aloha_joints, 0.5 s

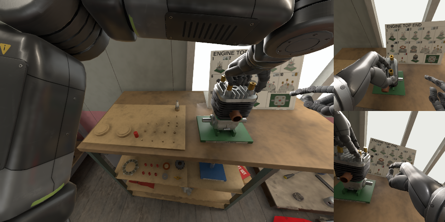R joints -18 117 38 122 -104 24 -110, 528 -193 179, 29 49 -82, 92 9 38, 0, tips 33 78 94, 29 110 121, 5 40 64, -10 38 59, -22 37 55. L joints 149 7 -109 91 91 -76 132, 543 -55 239, 32 -38 -87, -76 -65 0, 14, tips 15 -26 124, 15 -67 125, 6 -44 75, -10 -40 66, -21 -39 60. Torso joints 170. Base. Head 25 30. Camera 168 36 410, 68 37 -64, 41 -91 -8
[2.597, 0.128, -1.900, 1.596, 1.591, -1.328, 2.304, 0.14, 0.015, -0.026, 0.124, 0.015, -0.067, 0.125, 0.006, -0.044, 0.075, -0.010, -0.040, 0.066, -0.021, -0.039, 0.060, -0.311, 2.044, 0.662, 2.122, -1.817, 0.419, -1.922, 0.00, 0.033, 0.078, 0.094, 0.029, 0.110, 0.121, 0.005, 0.040, 0.064, -0.010, 0.038, 0.059, -0.022, 0.037, 0.055, 0.170, 0.000, 0.000, 0.000, 0.435, 0.525]

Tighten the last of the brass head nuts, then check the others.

[2.592, 0.130, -1.899, 1.593, 1.586, -1.328, 2.300, 0.08, 0.015, -0.030, 0.124, 0.015, -0.063, 0.125, 0.006, -0.044, 0.075, -0.010, -0.040, 0.067, -0.021, -0.039, 0.060, -0.312, 2.044, 0.661, 2.122, -1.818, 0.418, -1.923, 0.00, 0.032, 0.078, 0.094, 0.029, 0.110, 0.121, 0.005, 0.040, 0.064, -0.010, 0.037, 0.059, -0.022, 0.037, 0.055, 0.170, 0.000, 0.000, 0.000, 0.434, 0.525]
